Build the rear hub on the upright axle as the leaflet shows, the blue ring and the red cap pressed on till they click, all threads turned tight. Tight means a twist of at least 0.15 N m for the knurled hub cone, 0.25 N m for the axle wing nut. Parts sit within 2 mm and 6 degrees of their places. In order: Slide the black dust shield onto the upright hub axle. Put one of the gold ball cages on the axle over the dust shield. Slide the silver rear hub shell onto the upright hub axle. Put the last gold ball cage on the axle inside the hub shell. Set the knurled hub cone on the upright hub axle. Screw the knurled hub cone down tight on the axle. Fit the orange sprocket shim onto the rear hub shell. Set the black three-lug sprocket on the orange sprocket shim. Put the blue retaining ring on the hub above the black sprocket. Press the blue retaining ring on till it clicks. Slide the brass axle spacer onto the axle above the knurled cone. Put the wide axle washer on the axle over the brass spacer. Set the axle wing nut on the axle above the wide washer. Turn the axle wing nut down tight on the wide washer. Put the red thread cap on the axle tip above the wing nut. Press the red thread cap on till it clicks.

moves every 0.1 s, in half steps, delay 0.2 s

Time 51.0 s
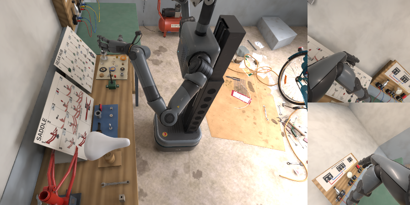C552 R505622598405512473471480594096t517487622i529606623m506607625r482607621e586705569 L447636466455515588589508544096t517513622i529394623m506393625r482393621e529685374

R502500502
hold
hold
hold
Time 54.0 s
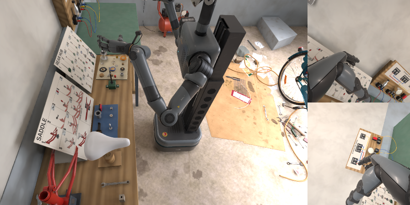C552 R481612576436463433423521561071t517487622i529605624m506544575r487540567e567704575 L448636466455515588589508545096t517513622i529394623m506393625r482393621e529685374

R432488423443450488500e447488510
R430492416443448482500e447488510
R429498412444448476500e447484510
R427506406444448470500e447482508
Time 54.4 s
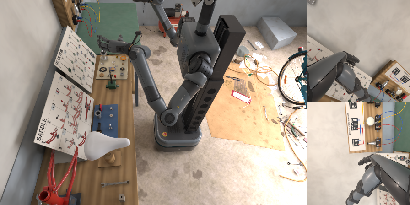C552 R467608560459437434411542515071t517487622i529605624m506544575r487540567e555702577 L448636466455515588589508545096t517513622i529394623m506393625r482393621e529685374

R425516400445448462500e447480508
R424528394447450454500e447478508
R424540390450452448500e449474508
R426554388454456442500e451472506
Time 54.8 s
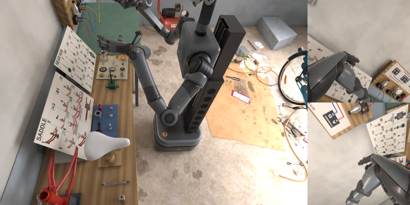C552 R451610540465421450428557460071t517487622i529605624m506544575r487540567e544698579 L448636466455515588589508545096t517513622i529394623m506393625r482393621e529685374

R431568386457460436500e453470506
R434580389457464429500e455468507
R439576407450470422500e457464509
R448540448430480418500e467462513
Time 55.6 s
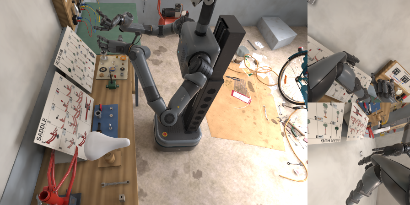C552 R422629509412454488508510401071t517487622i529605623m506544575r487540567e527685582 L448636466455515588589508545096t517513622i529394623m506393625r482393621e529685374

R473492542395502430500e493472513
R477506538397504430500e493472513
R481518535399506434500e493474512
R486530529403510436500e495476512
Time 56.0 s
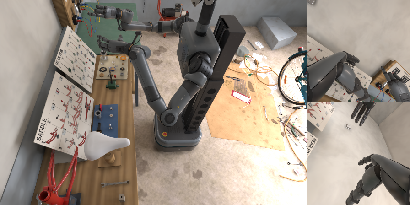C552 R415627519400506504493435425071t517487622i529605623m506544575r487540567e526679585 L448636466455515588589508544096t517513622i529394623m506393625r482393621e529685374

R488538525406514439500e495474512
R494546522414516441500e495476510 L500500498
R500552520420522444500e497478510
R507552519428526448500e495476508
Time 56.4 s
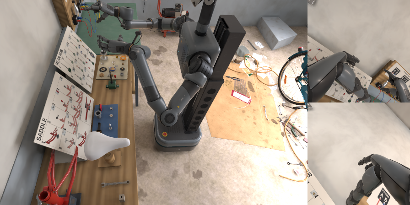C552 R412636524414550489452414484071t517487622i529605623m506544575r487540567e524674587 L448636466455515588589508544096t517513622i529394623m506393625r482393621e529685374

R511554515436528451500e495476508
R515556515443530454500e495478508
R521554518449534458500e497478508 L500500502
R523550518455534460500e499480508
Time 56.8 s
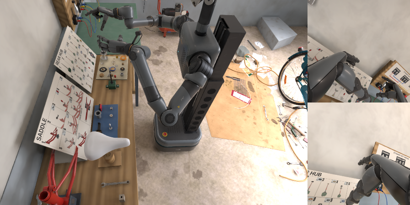C552 R414649527434569470425444535071t517487622i529605623m506544575r487540567e524669589 L448636466455515588589508544096t517513622i529394623m506393625r482393621e529685374

R525546516463532465500e500484506
R527544514470532468500e496482504
R527538514476530472500e498484504
R525532512480528476500e498486504
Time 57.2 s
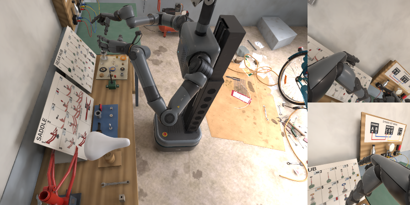C552 R420660530446575461427481566071t517487622i529605623m506544575r487540567e524666590 L448636466455515588589508544096t517513622i529394623m506393625r482393621e529685374

R523528512484524479500e498490502
R521522512489520483500e498490502
R517518509493516487500e500494502
R514514505495512490500e498496500
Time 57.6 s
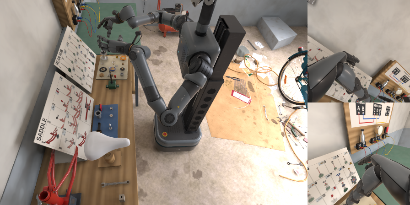C552 R425667533451578460441504580071t517487622i529605623m506544575r487540567e524663591 L448636466455515588589508544096t517513622i529394623m506393625r482393621e529685374

R508508503496508494500e498494500
R504504502498504496500
hold
R500500500500500500500
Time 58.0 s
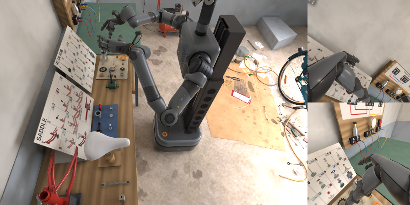C552 R428670534453579461448510585071t517487622i529605623m506544575r487540567e524662591 L448636466455515588589508544096t517513622i529394623m506393625r482393621e529685374

hold
hold
hold
R508514495500498500500t500502501i499494502 L501490486
R517530487500496500500t500507502i499487502 L502478472
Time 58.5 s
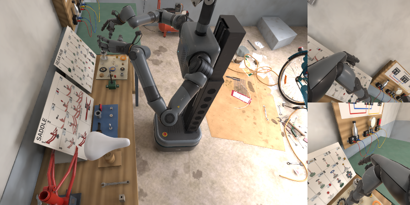C552 R428670534453579461448511585071t517487622i529605623m506544575r487540567e524663591 L448636466455515588589508544096t517513622i529394623m506393625r482393621e529685374

R527548482502496498500t500511502i499484501 L503468458
R534560477502494498500t500510501 L504462448
R540576473502492498500t500512500i499491499 L504458442
R546586469502490496500t500510500i499489500e531524508 L505454438
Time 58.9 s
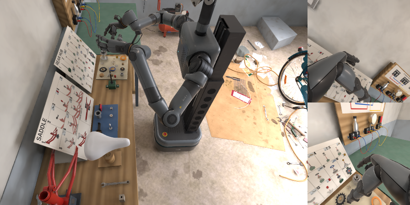C552 R433679530455580461445510583052t517497624i527589625m506544575r487540567e527666592 L448629457455515588589508545096t517513622i529394623m506393625r482393621e531681369

R551592466502490496500t500510500i499490500e530524506 L505450434
R551592466502490498500t500511500i500495500e528526502 L505448432
R549592466502492498500t500505500e524532498 L505450434
R547590465502492496500t500505500i499491499m500500499r500500499 L505450436
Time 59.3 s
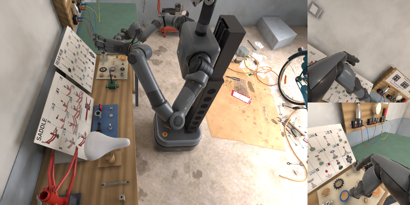C552 R443699523459582459440510579035t517510624i526578625m506544575r487540567e534672593 L449619444455515588589508545096t517513622i529394623m506393625r482393621e535675363

R543580467502492496500t500498500i500498500m500499500r500500499 L505456440
R536568471502492498500t500502499m500500501r500501500 L502460446
R530556474500494498500t500503499i500499500m500500501r500500501 L501466456
R522542480500496498500t500514498i499487497m500500497r500500498 L503472466
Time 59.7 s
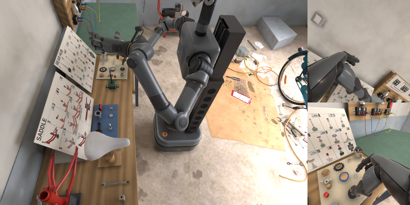C552 R452716516463583459436509576030t517512624i526575625m506543575r487540566e538679591 L450609430454515588589508545096t517513622i529394623m506393625r482393621e538671360

R511524489t500501500i500501500m500500499r500499500 L501486482
R504508496500498500500t500499501 L500496494
Ri501509502m500500502r500500501 L500500500
Rm500500501
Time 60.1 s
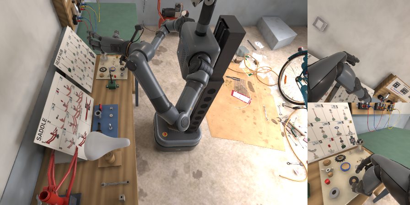C552 R455722514465584458434510575024t517518623i526573624m506544574r487540566e539682590 L450606426454515588589508545096t517513622i529394623m506393625r482393621e538670359

R498500500i500501500
R496510500
R494520498e496502496
R494526498500502498500
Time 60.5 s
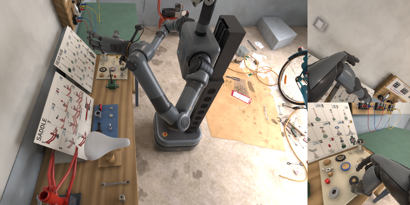C552 R455723514465584458434510574027t517516624i526576625m506544575r487540567e539683590 L450606426454515588589508545096t517513622i529394623m506393625r482393621e538670359

R494524496
R496522496
R496516496
hold
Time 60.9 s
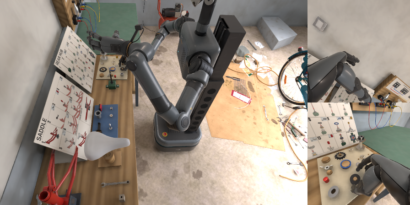C552 R454728513465584458435510575027t517516624i526576625m506544575r487540567e538685588 L450606426454515588589508545096t517513622i529394623m506393625r482393621e539670359

hold
R500500500
hold
Rt500504500i500497500
Rt500506500i500495500
hold
Rt500505500i500495500
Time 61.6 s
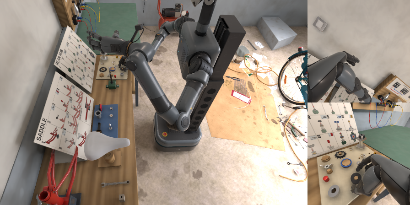C552 R453729512465584458435510575025t517518624i526575625m506544575r487540567e538685588 L450606426454515588589508545096t517513622i529394623m506393625r482393621e538670359

Rt500505500i500495500
Rt500502500i500495500
Rt500502499i500499500
Rt500506499i499496499m500500499r500500499
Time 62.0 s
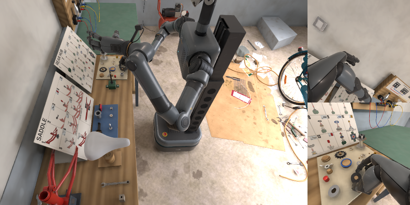C552 R453729512465584458435510575017t517523624i526570625m506544575r487540567e538685588 L450606426454515588589508545096t517513622i529394623m506393625r482393621e539670359

Rt501509498i500493498m500500497r500500497
hold
Rt501509498i499493498m500500497r500500497
Rm500500497r500500497
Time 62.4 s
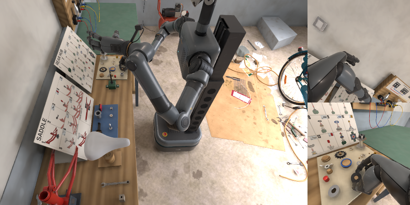C552 R453729512465584458435510575016t516523624i525569625m506544573r487540565e538685588 L450606426454515588589508545096t517513622i529394623m506393625r482393621e539670359

Rm500500497r500500497
R500498500m500500497r500500497
R500484500
R498466498500498500500t502508499m500500497r500501498
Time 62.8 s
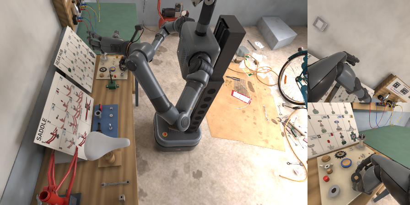C552 R453729512465584458435510575016t516524623i525569625m506544569r487540561e538685588 L450606426454515588589508545096t517513622i529394623m506393625r482393621e539670359

R493450485500494500500e480484502
R486440469500488500500e468484496
R482430452500484500500m500501498r500501498e455488485
R476422442500482500500e444490476
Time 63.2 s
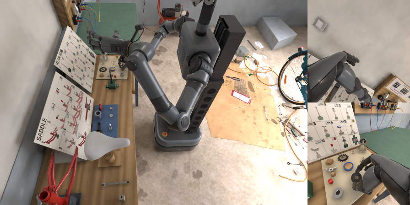C552 R452719509467584456431510572016t516524624i526569625m506544566r487541559e534683588 L450606426454515588589508545096t517513622i529394623m506393625r482393621e538670359

R473420434500482500500e436490467 L500500498
R473422430500482500500e435488461
R473424430500480500500e433486455
R473428432500482500500e437484453
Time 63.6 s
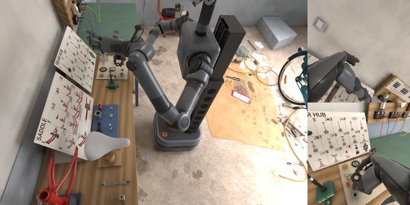C552 R447703495473584453422510562016t516524624i526569625m506545565r487542557e521680581 L450606426454515588589508545096t517513622i529394623m506393625r482393621e539670359

R475438438500484500500e445482456 L500500502
R478448444500486500500e453482460
R482460452498488500500e463484465
R485468463498492500500
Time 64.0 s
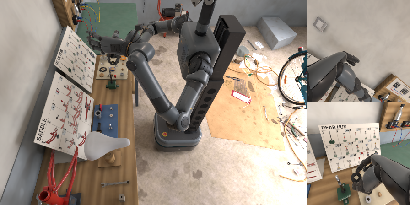C552 R442689481479584450415510552016t516524624i526569625m506545565r487542557e509677571 L450606426454515588589508545096t517513622i529394623m506393625r482393621e538670359

R492482479500496500500
hold
hold
hold
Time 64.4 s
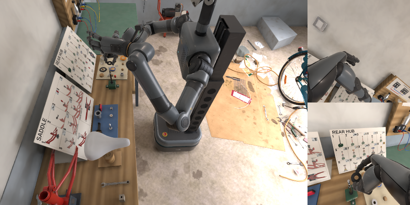C552 R440685476482584449413510548016t516524624i526569625m506545565r487542557e505675567 L450606426454515588589508545096t517513622i529394623m506393625r482393621e538670359

R501504486
R500508472
R498510468500500502500
R500510470 L500500498
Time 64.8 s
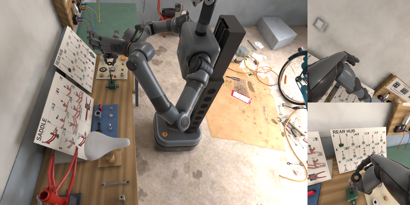C552 R440686473481584449413510549016t516524624i526569625m506545565r487542557e504675565 L450606426454515588589508545096t517513622i529394623m506393625r482393621e538670359

R501508484
R502508496
R500516502
R500524502
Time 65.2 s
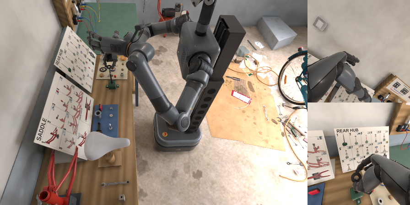C552 R440688469481584449413510549016t516524624i526569625m506545565r487542557e503677562 L450606426454515588589508545096t517513622i529394623m506393625r482393621e539670359

R500538500
R502552500
R502566500e517518509
R502574500
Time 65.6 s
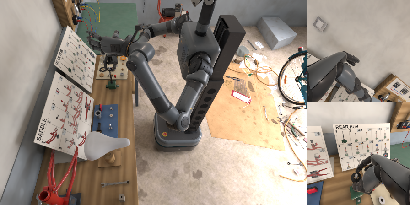C552 R440696469481584449413510549016t516524624i526569625m506545565r487542557e505680562 L450606426454515588589508545096t517513622i529394623m506393625r482393621e539670359

R500576502t503508499r500501500
R502578500
R500566500
R500554500e512514503
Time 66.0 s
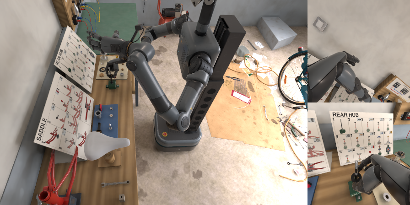C552 R440712470481584449413510549016t517524624i526569625m506545565r486543557e509685563 L450606426454515588589508545096t517513622i529394623m506393625r482393621e539670359

R502542500
R502528500500498500500
R502514500
R500504500500500500500
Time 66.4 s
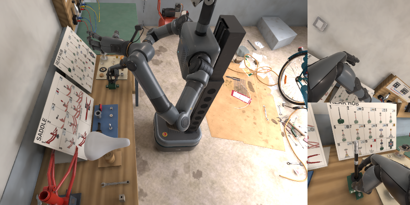C552 R440721470481584449413510548016t518524624i526569625m506545565r486543557e511687563 L450606426454515588589508545096t517513622i529394623m506393625r482393621e538670359

R500500500
hold
Rt500505499i499494499
Rt500502500i500498500
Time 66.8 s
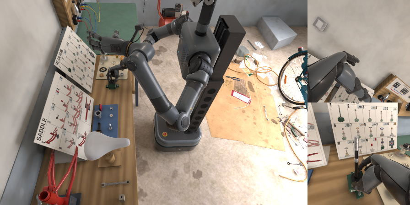C552 R440722470481584449413510548016t518524624i526569625m506545565r486543557e511688563 L450606426454515588589508545096t517513622i529394623m506393625r482393621e538670359

R500498500t500499500i500501500
R500496500i500501500
R502496502t500498500i500502500
R507496515502498500500t500498500i500502500
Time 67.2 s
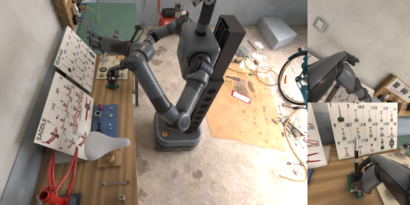C552 R440722470481584449413510548019t518523624i526571625m506545565r486543557e511688563 L450606426454515588589508545096t517513622i529394623m506393625r482393621e539670359

R512496529502496500500t500493500i500505500m500500502r500499501
R508496547506490498500t500491500i501508500m500499505r500499505
R502496556508486499500i501506500m500500506r500499505
R499496540506490498500m500500506r500499505e507474535
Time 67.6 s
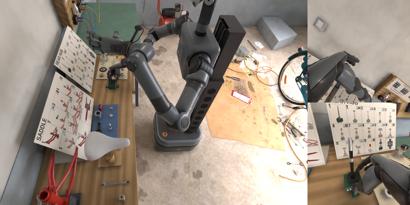C552 R441721475483585450411509545027t517517624i526576625m506544567r487542558e514686569 L450606426454515588589508545096t517513622i529394623m506393625r482393621e539670359

R499500516m500500505r500499505
Rr500499504
R500500498m500500502
hold
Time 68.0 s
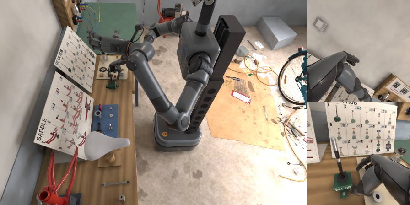C552 R441721481486586452409508541032t517513624i526579625m506544573r487541565e515683573 L450606426454515588589508545096t517513622i529394623m506393625r482393621e538670359

Rm500500501r500500501
Ri500502500
Rt500494500i501508501
Rt499485500i501516501
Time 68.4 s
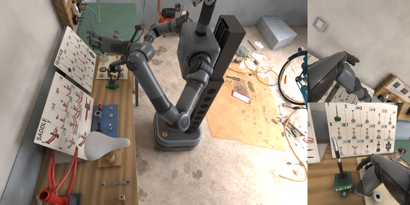C552 R441720481486586452409508541032t517513624i527580625m506544575r487540567e515683573 L450606426454515588589508545096t517513622i529394623m506393625r482393621e538670359

Rt500478499i502519500
Rt500480498i502517498
hold
hold
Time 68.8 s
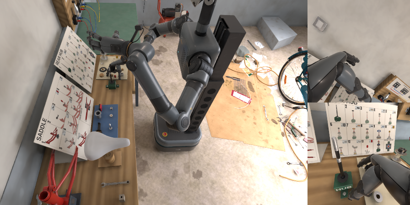C552 R441720480486586452409508541064t517492623i529601625m506544575r487540567e515683573 L450606426454515588589508545096t517513622i529394623m506393625r482393621e538670359

Ri500502499
hold
R502500502t500507502i500499501
R505498512502498500500t500513501i500494500
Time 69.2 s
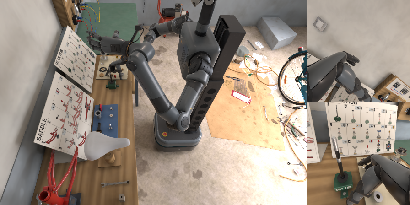C552 R441720480486586452409508541069t517488622i529602625m506544575r487540567e515683573 L450606426454515588589508545096t517513622i529394623m506393625r482393621e538670359

R508496527502496500500t500516499i499489500
R505496544506492500500t500512495i499488498
R497498560510486499500t500511489i499489492
R488500577512480499500t500512486i499488485
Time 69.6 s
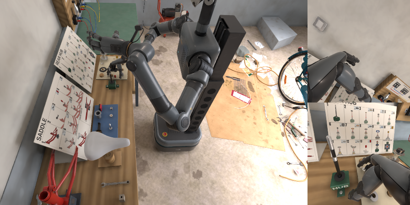C552 R443720486487588453408507539047t517504622i528591625m506544575r487540567e517680578 L450606426454515588589508545096t517513622i529394623m506393625r482393621e539670359

R483502589514476497500t500511489i499489486e526440554
R479502595516476497500t500509494i499490492e522434548
R472504598518474499500t500502499i500498500e521434542
R472508598518474499500t500501500i500499500e520444532
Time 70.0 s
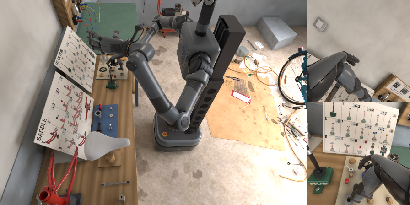C552 R439720504495592461403505524026t517518608i527576609m506544575r487540567e523669588 L450606426454515588589508545096t517513622i529394623m506393625r482393621e539670359

R473510592516476497500t500501500i500497499
R473512584514478497500t500509498i499490496m500500498r500500498
R478514573514480499500t500502499i500497499m500499500r500499500
R483516559512484499500t501505499i500496499m500500499r500500499
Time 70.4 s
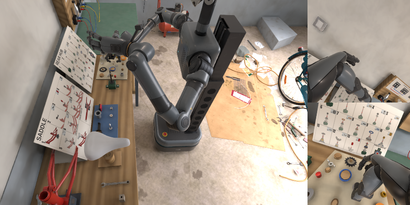C552 R434723524502596473400504506020t517521608i526571608m506544574r487540566e526659594 L450606426454515588589508545096t517513622i529394623m506393625r482393621e539670359

R489516541508488499500t500498501i500503502m500500501r500500501
R494512526506492500500i500502501
Ri500503501
R500502500500500500500
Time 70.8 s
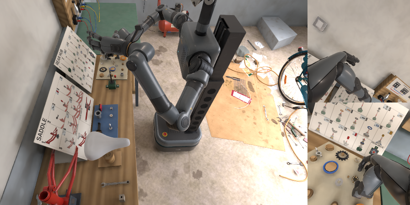C552 R431726534505598480400504497018t517522608i526570609m506544574r487540566e527656595 L450606426454515588589508545096t517513622i529394623m506393625r482393621e539670359

R500500498
hold
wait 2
R500510498504504500500
R500520494508506503500
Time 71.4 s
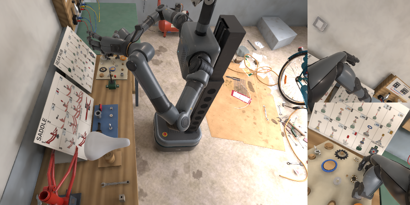C552 R431726534505598480400504497020t517521608i526572609m506544575r487540567e527656594 L450606426454515588589508545096t517513622i529394623m506393625r482393621e539670359

R501526492510508503500
R498526494510506503500
R500522496506504500500
R500518498
